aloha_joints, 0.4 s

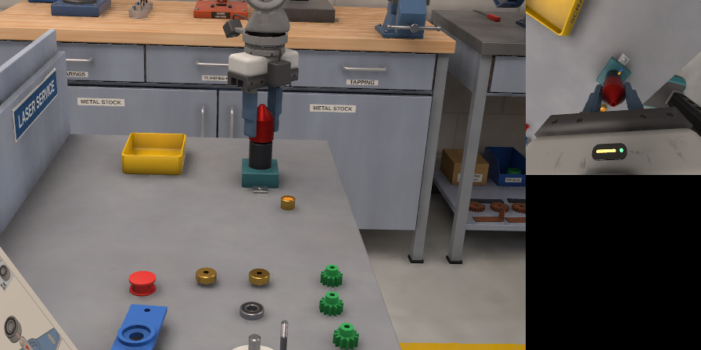R joints 29 46 76 0 57 -137, 624 -317 94, 0 0 -100, -95 -31 0, 39. Torso joints 525. Camera 1102 703 453, -40 -84 -37, -91 42 4
[0.510, 0.805, 1.334, -0.005, 1.001, -2.395, 0.36, 0.525]

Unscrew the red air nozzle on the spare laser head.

[0.511, 0.809, 1.324, -0.002, 1.015, -2.916, 0.49, 0.525]
